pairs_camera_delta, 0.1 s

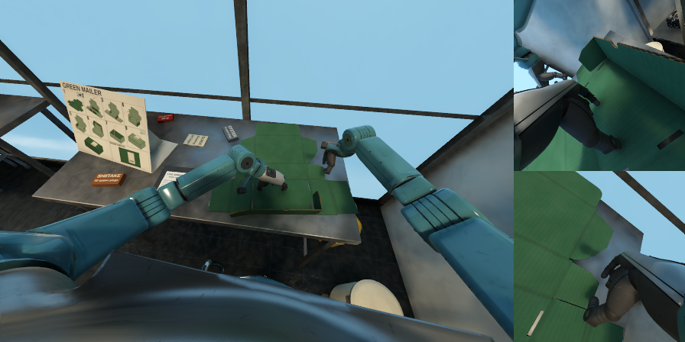R 281 -11 719, -17 78 60, 22 -56 80, 28, tips 16 17 107, 16 77 108, 6 44 75. L 60 70 674, 0 48 88, -100 -1 1, 52, tips 16 1 124, 15 -90 125, 6 -44 74. Base. Head 11 53. Camera 597, 0 -60 -80

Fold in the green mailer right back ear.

R: position x=-7 y=+16 z=+14 rotation rx=+0.1 ry=+0.3 rz=+0.3 grip=+1 thumb thumb_x=+0 thumb_y=+0 thumb_z=+0 index index_x=+0 index_y=+0 index_z=-1 middle middle_x=-1 middle_y=+0 middle_z=-1 | L: position x=-5 y=+9 z=+11 rotation rx=-0.4 ry=-0.5 rz=+0.5 grip=+1 thumb thumb_x=+2 thumb_y=-1 thumb_z=+0 index index_x=+1 index_y=-2 index_z=+0 middle middle_x=+0 middle_y=+0 middle_z=+0
